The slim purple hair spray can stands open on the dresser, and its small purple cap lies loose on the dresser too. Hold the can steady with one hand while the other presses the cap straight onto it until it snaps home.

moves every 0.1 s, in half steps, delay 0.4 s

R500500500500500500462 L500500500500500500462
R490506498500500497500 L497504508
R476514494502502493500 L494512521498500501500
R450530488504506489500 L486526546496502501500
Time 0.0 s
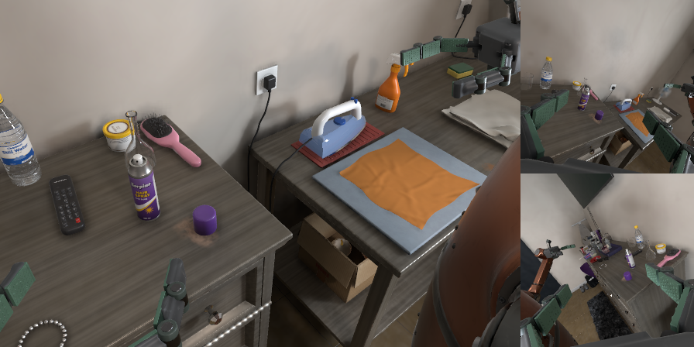C541 R570582409407523470472515595138e691630435 L466585311502515599599490499138e523634219

R421550481507508481500 L476540570493502504500
R398564476508510475500 L467552591491504505500
R386570474509512471500e375446570 L464558602491504505500
R380572474508512469500 L465562606490504503500
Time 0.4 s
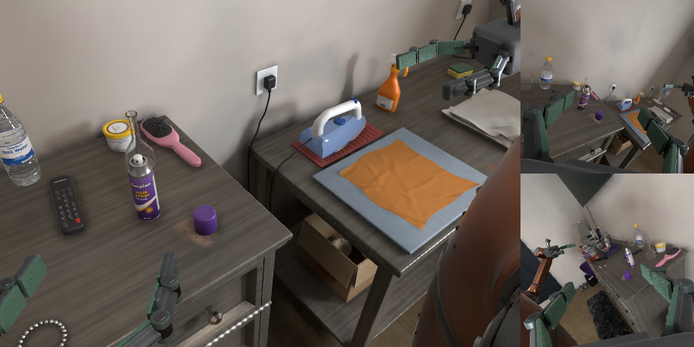C541 R567584408408526471474515595116e689627438 L466587314502516599600490499114e522634220

R380572471508512469500 L465562606490502503500
R380574471508512469500 L466562605490502506500
R380574471510514468500 L465562606490502506500
R380574471510514468500 L465562606490502506500
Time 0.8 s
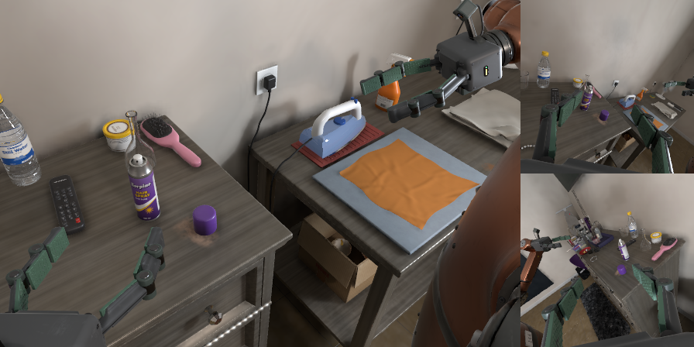C541 R549595404411540477481514597100e671620448 L460596329505521598600492497100e514635226

R380574471511514470500 L465562606490502503500
R380576471511512470500 L468564604490502503500
R380578471511512470500 L469568603491502505500
R383580474510512468500 L472574600490502506500
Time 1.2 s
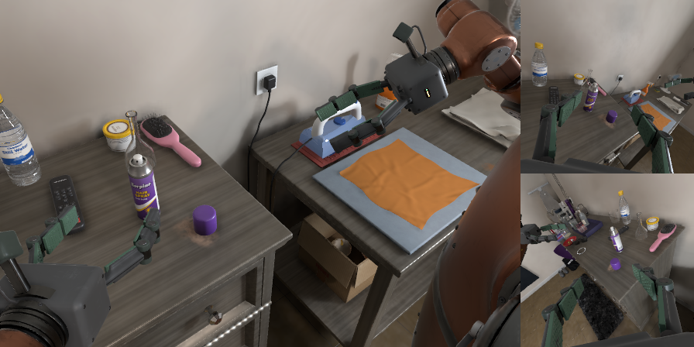C541 R529607400418556485491512599100e644615452 L454606347506527596600495495100e505635234

R384584475510512468500 L475580597490502506500
R392588479509512471500 L480584591490502506500e476518568
R402590484508512472500 L488586581491502505500e485522565
R421580491509512477500 L493578566493500504500e494522552
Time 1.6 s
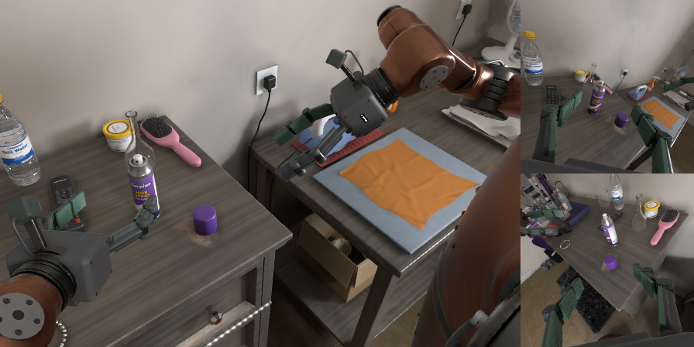C541 R510619395429570494499507600100e619611448 L449617364507532594600497493100e497635245

R444562496506508482500 L498560547494500502500e499516535
R467540499 L502540527
R486522499502502496500
L504508505498500501500
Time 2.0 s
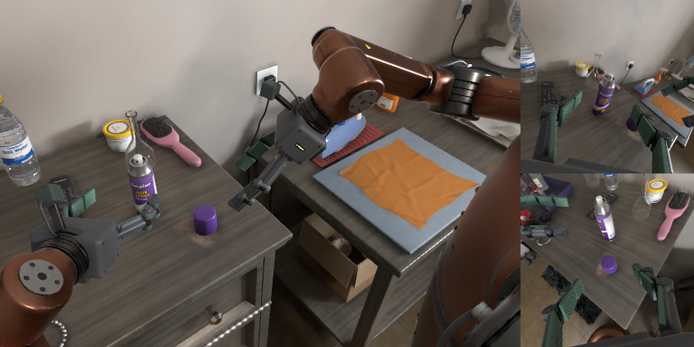C541 R493634393441581502506502600100e600608438 L446631378508537593600499492100e494638256

L501500502
hold
hold
R493514501500500500474 L501508517500500500474
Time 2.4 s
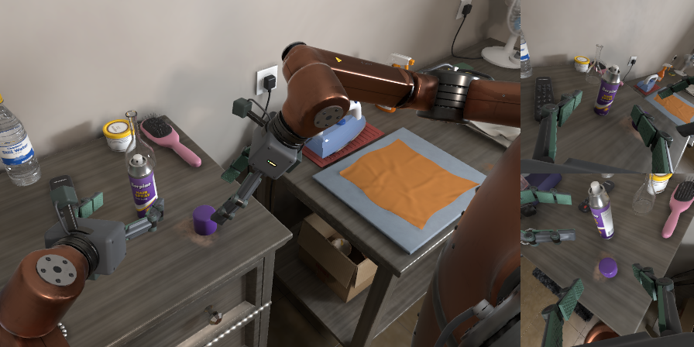C541 R489639392445583505508500600100e596607435 L446636381508538592600500492100e494640258

R483530501 L504516539
R470550502 L506530563
R461562504 L507536579
R461564504 L506538581
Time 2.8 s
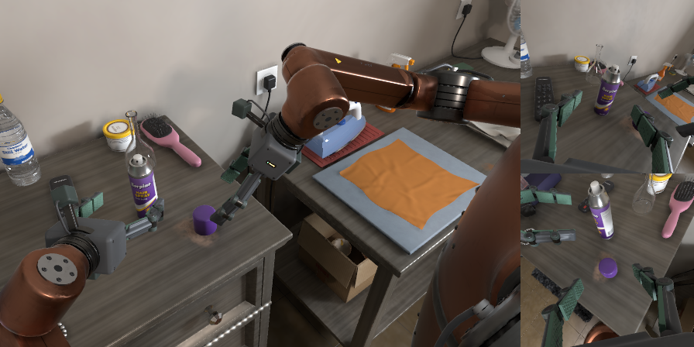C541 R488639392445583505509500600099e595607435 L446636382508539592600500492099e494640258

R464560504 L507534576
R473546502 L507526560
R480534501 L507518542
R490518501 L504508523
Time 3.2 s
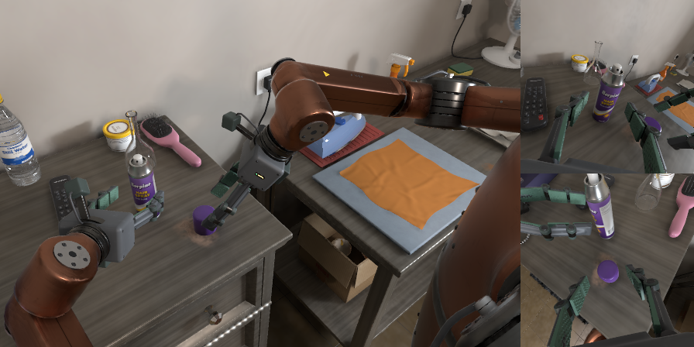C541 R482649393445584505509500600074e593611432 L447642393508539592600500491074e493642267

R496508501 L503504510
hold
hold
hold
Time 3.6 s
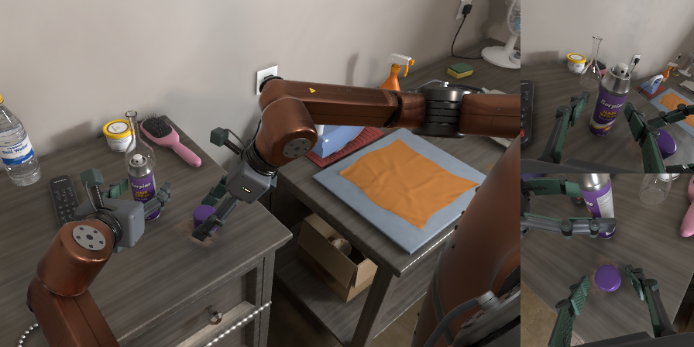C541 R478655393445584505508500600074e592613429 L448645401508539592600500491074e492643273

R500500500500500500469 L500500500500500500467
hold
hold
hold
hold
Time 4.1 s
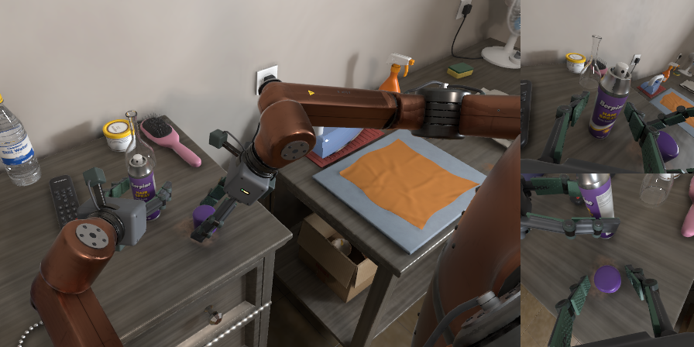C541 R478656393445583505509500600073e592613429 L448646402508539592600500492074e492643274

hold
hold
hold
R502498499500500500495 L503498500500500500492
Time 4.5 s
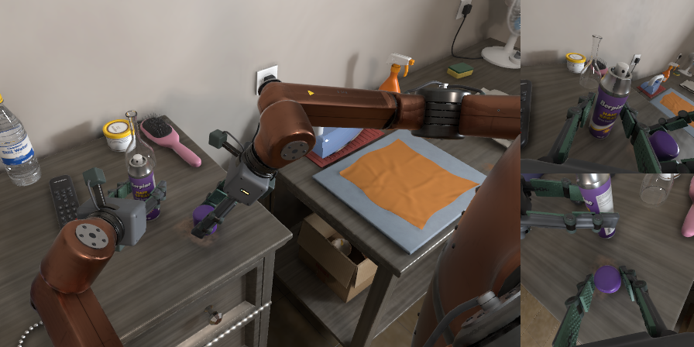C541 R478656393445583505509500600047e592613429 L448646402508539592600500492046e492643274

hold
R502490499
R501474502
R498448501 L500498500500500500504
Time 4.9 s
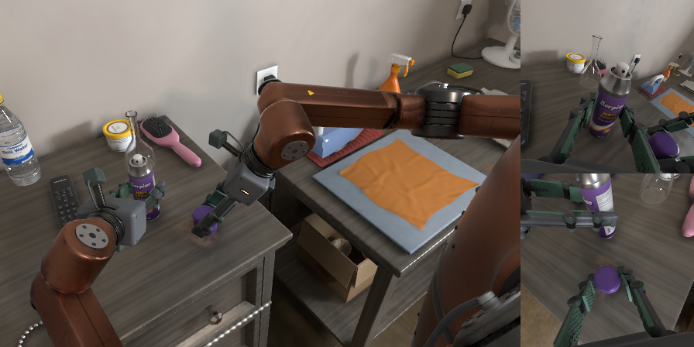C541 R478656393445583505509500600046e592613429 L448646402508539592600500492046e492643274

R497416503500502500500e483462504
R490390503500504500500
R484378503500506500500
R477374507500506500500
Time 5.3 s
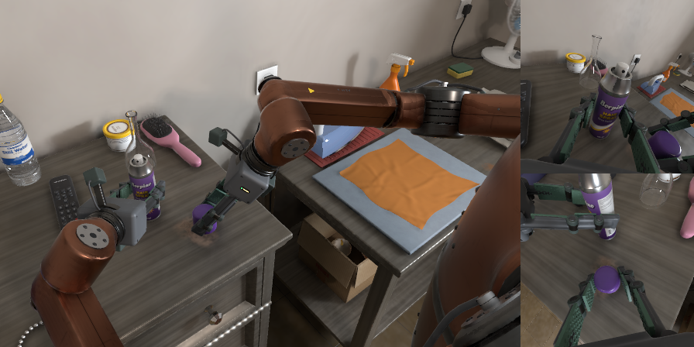C541 R478652393445583505509500600045e591611429 L448646402508539592600500492045e492643274

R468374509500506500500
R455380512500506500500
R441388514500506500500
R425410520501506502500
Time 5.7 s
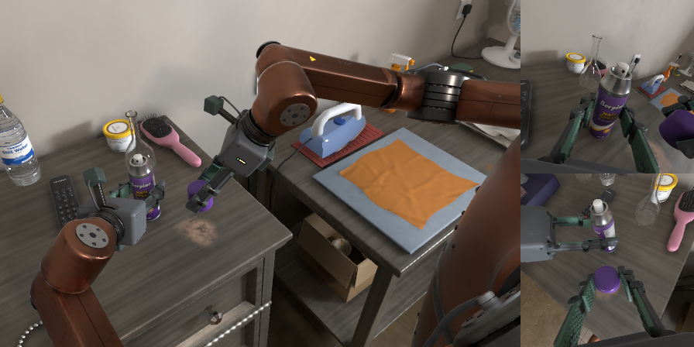C541 R476634394445583506511500599045e587601429 L448646402508539592600500492045e492643274

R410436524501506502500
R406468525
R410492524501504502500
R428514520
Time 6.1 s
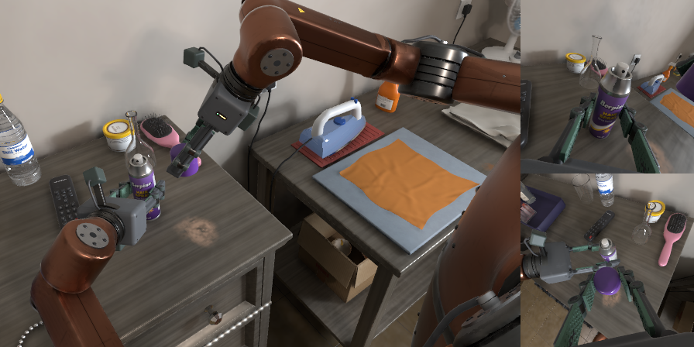C541 R467615396446584507514500599044e578587425 L448646402508539592600500492045e492643274

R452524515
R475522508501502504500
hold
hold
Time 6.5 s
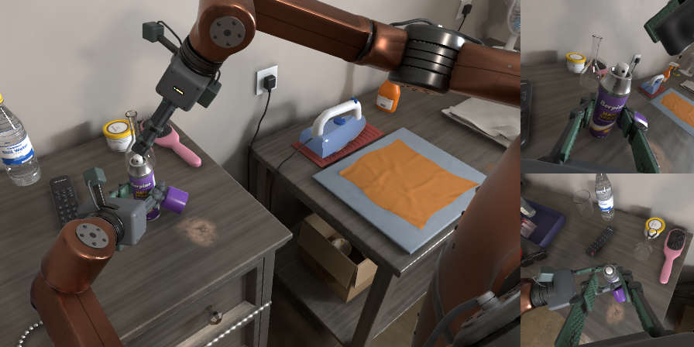C541 R452612400447584508516500599041e570578413 L448646402508539592600500492045e492643274

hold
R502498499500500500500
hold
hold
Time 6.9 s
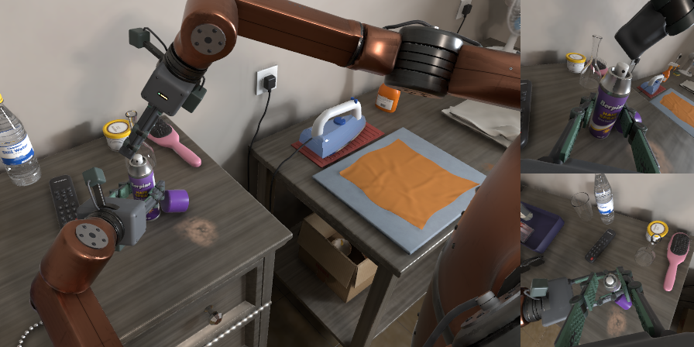C541 R449615401446584509517500599041e568578411 L448646402508539592600500492045e492643274

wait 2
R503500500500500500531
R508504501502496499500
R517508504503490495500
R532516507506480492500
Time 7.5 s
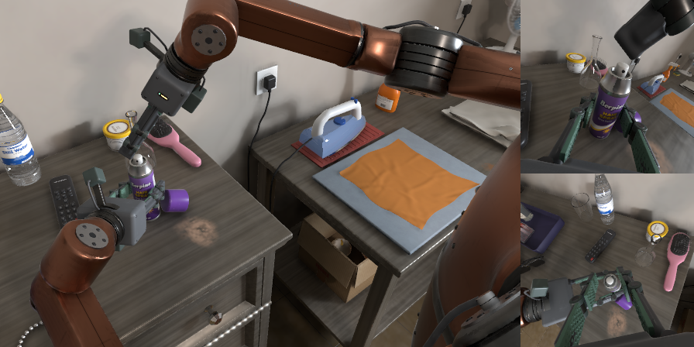C541 R449615401446584509517500599041e568578411 L448646402508539592600500492045e492643274

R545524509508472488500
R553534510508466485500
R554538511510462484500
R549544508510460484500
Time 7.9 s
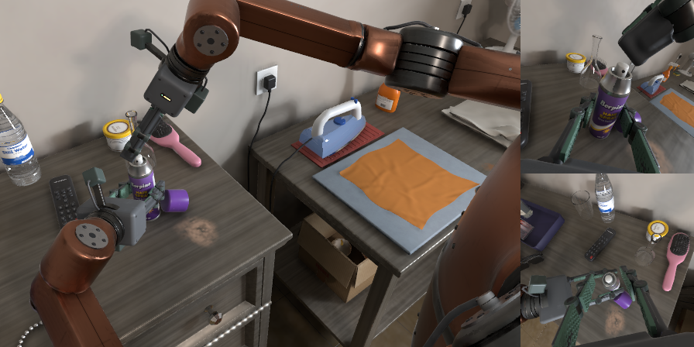C541 R451616401447585508512498599062e569579412 L448646402508539592600500492045e492643274

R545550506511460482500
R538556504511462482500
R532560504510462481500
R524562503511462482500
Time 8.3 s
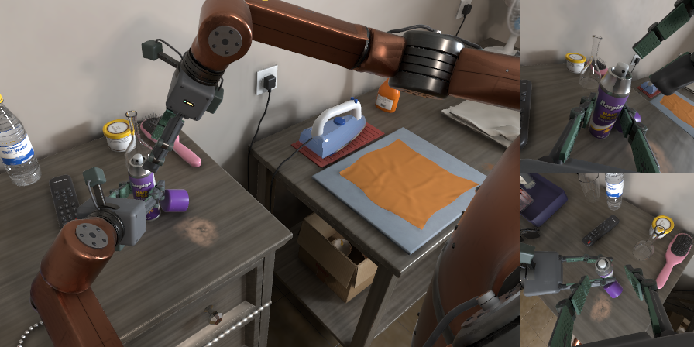C541 R459622403453588503492493599072e573583418 L448646402508539592600500492045e492643274

R518562500510464484500
R512552498508474488500
R507540499503484492500
R503524497502492496500
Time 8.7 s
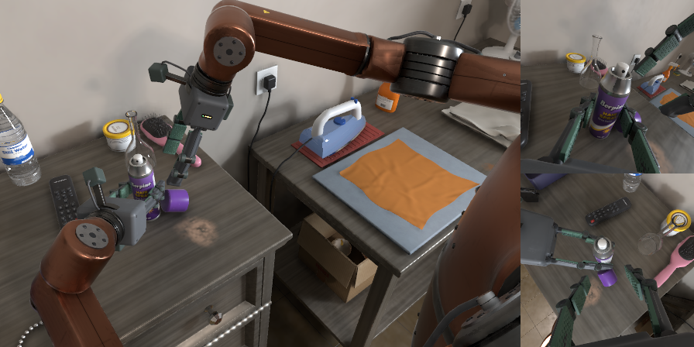C541 R465631404462592499469488594072e574586419 L448646402508539592600500492045e492643274

hold
hold
hold
hold
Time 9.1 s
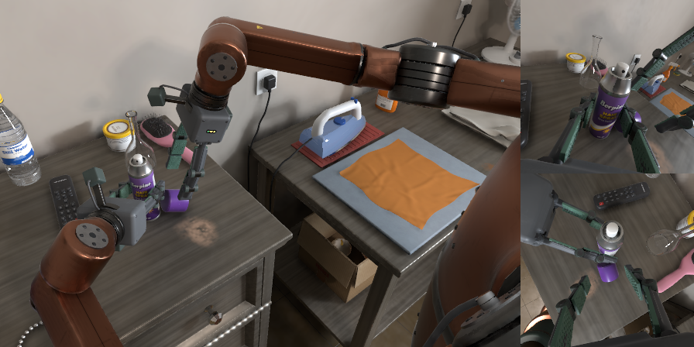C541 R466639403468595498457488589072e573588417 L448646402508539592600500492045e492643274

R501498502
hold
R503496503
hold
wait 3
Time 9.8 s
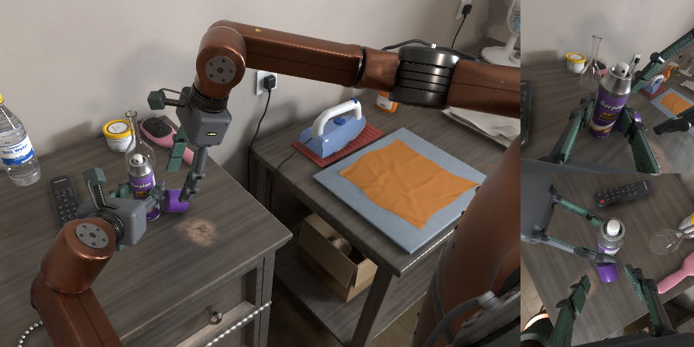C541 R466639403468595498457487589072e573588417 L448646402508539592600500492045e492643274

R497512500500500500496
R494528500
R489546499
R483558499500502500500
R482560497
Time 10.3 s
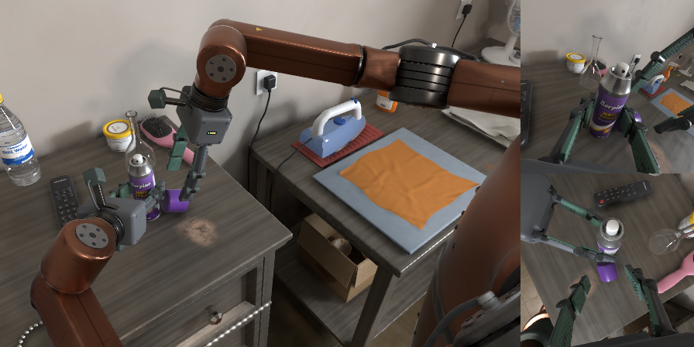C541 R466639404468595498457487589071e573588417 L448646402508539592600500492045e492643274

R483556499
R489544499
R491532502
hold
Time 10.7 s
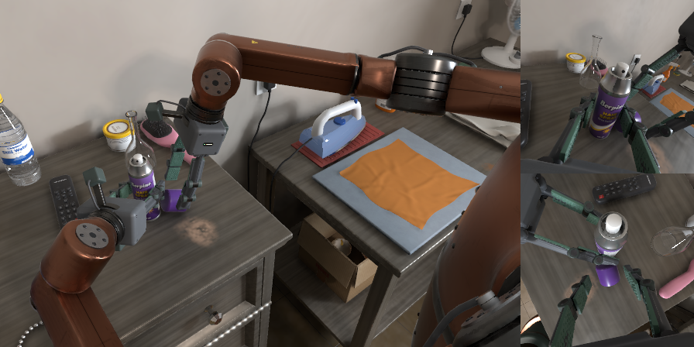C541 R463648404468595498457488590068e571590413 L448646402508539592600500492045e492643274

R498508501
hold
hold
hold
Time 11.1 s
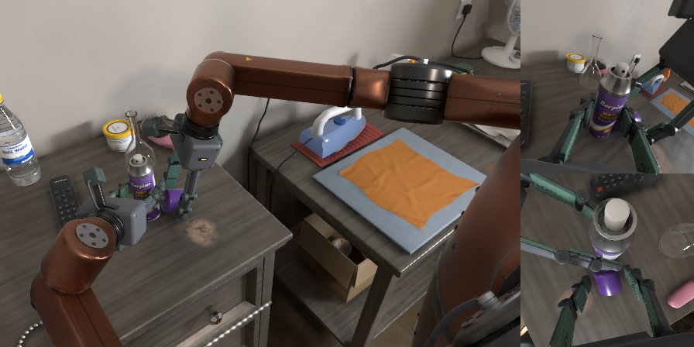C541 R462654403468595498457488590068e570592410 L448646402508539592600500492045e492643274

R503498500500500500475
hold
hold
R500500500
R500500500
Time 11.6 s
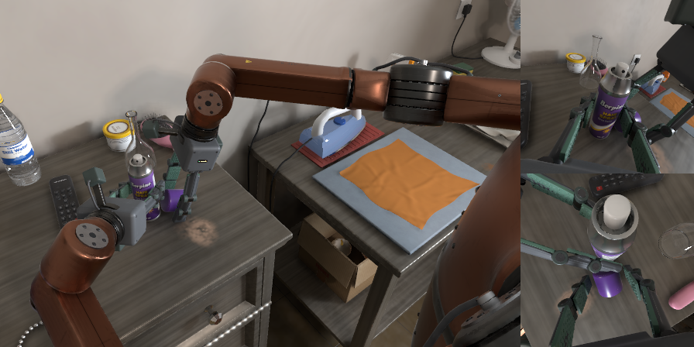C541 R461654404468595498457488590068e570592410 L448646402508539592600500492045e492643274

hold
R502498499500500500495
hold
R503498500
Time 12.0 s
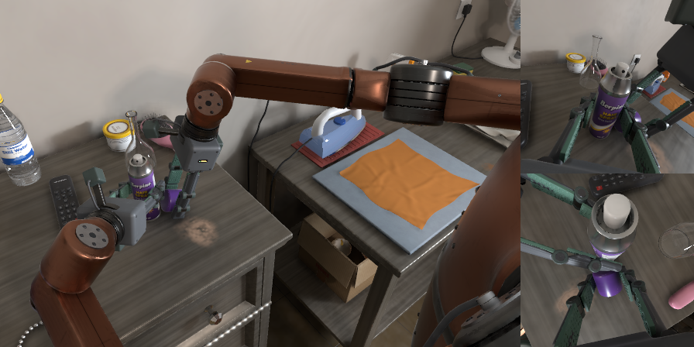C541 R462654404468595498457488590046e570592409 L448645402508539592600500492045e492643274

R512490505
R522482510500502503500
R533470517495502512500e551538569
R540462519487502524500
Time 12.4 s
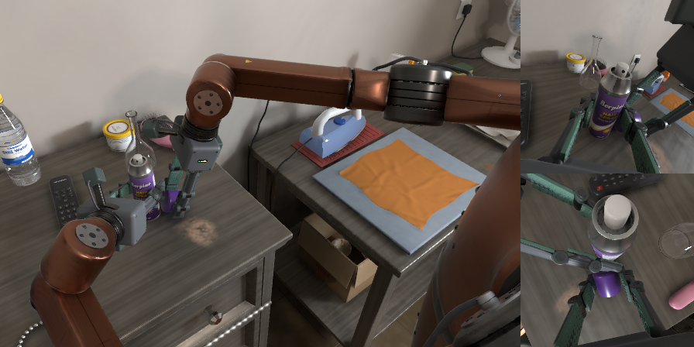C541 R462654403468595498457488590045e570592410 L448646402508539592600500492045e492643274

R540450519482500534500
R537440516478500539500
R526430509477500544500
R517426504475502545500
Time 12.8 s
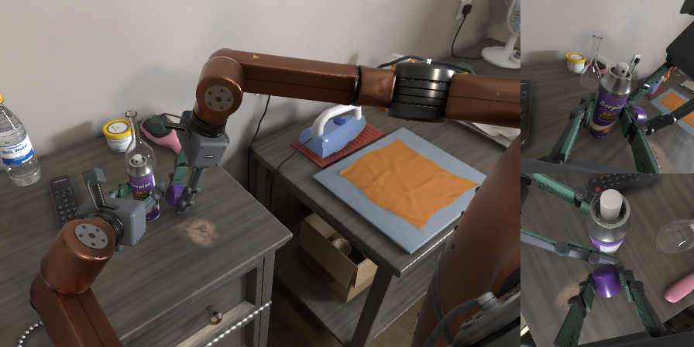C541 R465651405462593497459487590045e577597419 L447646402508539592600500492045e492643274

R508422501475502545500
R503420500475502545500
R502420499476502546500
R499422498476502546500
